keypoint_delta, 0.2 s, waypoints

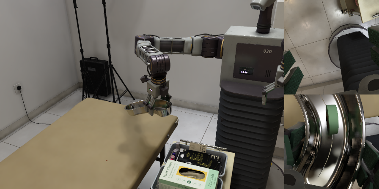R 40 615 1064, -4 97 22, 77 -11 62, 85. L 507 533 893, 0 100 0, -90 0 44, 112. Camera 1596, -2 46 89, 100 4 0

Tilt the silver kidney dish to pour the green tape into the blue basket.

R535491469518502499503501486 L503499499500501501500501501
